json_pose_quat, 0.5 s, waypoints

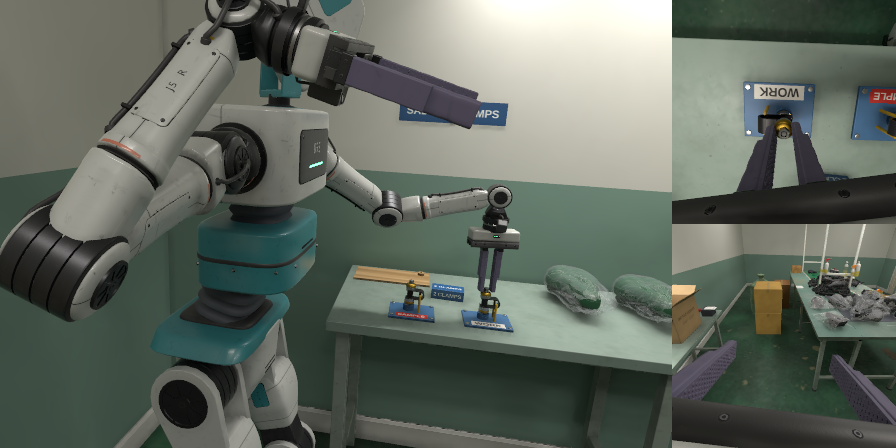R 398 -379 1303, 96 -1 -29, -4 -99 -11, 128. L 548 423 842, 0 0 -100, -98 -22 0, 21. Base. Camera 376 -888 1285, -20 95 -22, 98 21 5
{"right": {"position": [0.398, -0.379, 1.303], "rotation": [0.033, -0.802, 0.051, -0.595], "gripper": 0.128}, "left": {"position": [0.548, 0.423, 0.842], "rotation": [0.002, 0.781, -0.624, 0.000], "gripper": 0.021}, "base": [0.000, 0.000, 0.000]}

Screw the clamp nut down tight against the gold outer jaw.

{"left": {"position": [0.549, 0.423, 0.841], "rotation": [0.002, 0.944, -0.331, 0.001]}}
